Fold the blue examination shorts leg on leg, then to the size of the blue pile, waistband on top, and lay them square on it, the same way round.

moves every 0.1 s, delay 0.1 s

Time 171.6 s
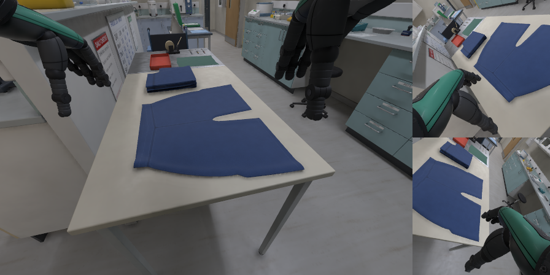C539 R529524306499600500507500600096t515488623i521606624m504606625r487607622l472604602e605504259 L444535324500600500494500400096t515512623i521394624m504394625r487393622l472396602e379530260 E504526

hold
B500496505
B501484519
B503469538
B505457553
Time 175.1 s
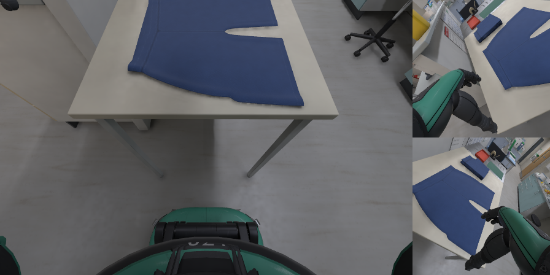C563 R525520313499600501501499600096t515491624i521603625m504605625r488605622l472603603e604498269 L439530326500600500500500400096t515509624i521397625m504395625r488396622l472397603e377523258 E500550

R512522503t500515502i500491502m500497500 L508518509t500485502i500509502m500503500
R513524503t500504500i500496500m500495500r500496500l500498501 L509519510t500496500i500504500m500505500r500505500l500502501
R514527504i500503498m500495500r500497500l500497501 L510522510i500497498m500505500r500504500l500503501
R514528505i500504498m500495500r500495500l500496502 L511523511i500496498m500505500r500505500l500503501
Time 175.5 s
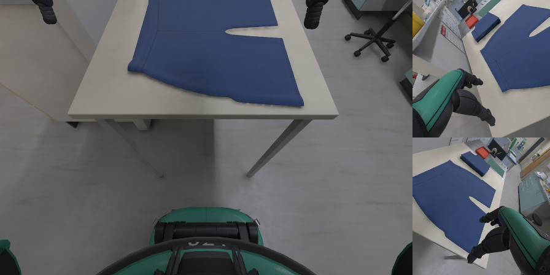C563 R530530315499600500501500600082t515500625i521593628m504601625r488600622l472600605e609504267 L442538330500600500500500400082t515500625i521407628m504399625r488400622l472400605e378525260 E500550

R515530505i500501498m500495500r500495500 L511525512i500499498m500505500r500504500l500500501
R516531505t500500499i500498498m500495500r500495500l500497501e514515486 L511526512t500498499i500502498m500505500r500505500l500503502
R516531505t500503500i500500498m500495500r500495500 L511526512t500500499i500500498m500505500r500505500l500505502
R516530505t500505500i500511498m500495500r500495500l500497501 L511526512t500497500i500489498m500505500r500505500l501508503
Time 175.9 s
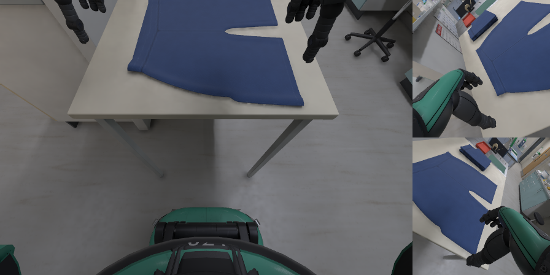C563 R537543317500600500501500600082t515497625i521592626m504595625r488594622l472594607e615511263 L447548335500600500500500400081t515502625i521408626m504405625r488406622l472403606e380528263 E500550

R516531506m500495500r500495500l500497501 L511525512t500495500m500505500r500505500l500503501e506505509
R516531505t500506500m500495500r500495500l500495502 L511526512t500493500m500505500r500505500l500504502
R516530505t500504500m500495500r500495500 L511524512t500496500m500505500r500505500l500504501
R515529505t500504500m500495500r500495500l500494501 L510524511t500496500m500505500r500505500l500507501
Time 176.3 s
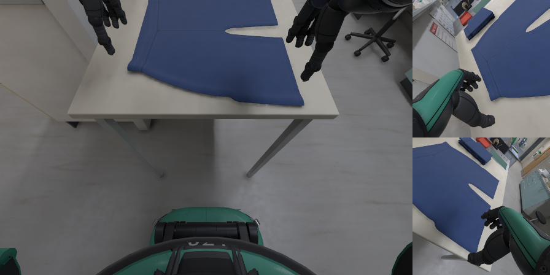C563 R544556319500600500501500600078t515503625i521604625m504589625r488588622l472590609e619518257 L452559340500600500500500400078t515496625i521396625m504411625r488412621l472409608e382531267 E500550

R514528505t500504500m500495500r500496500l500496500 L510523511t500496500m500505500r500504500
R513525504m500495500r500495500l500497500 L509521510500500501500m500505500r500504500l500504500
R512523503t500504500m500495500r500497500l500498500 L508519509t500496500m500505500r500503500
R511520503500500500500t500503500m500495500r500497500l500497500 L507517508t500496500m500504500r500503500l500503500
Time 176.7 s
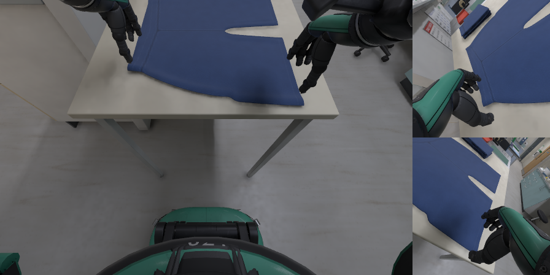C563 R550567321500600500501500600071t515507625i521604625m504583625r488582622l472585609e622523252 L456568345500600499500499400071t515492625i521396625m504417625r488417622l472416609e385535271 E500550

R509517503t500503500m500497500r500498500 L506515506m500503500
R507514503t500504500 L505511505t500496500r500502500
R504508501 L503506503t500496500
Rt500504500 L501502501i500505502m500501500r500496500l500495500
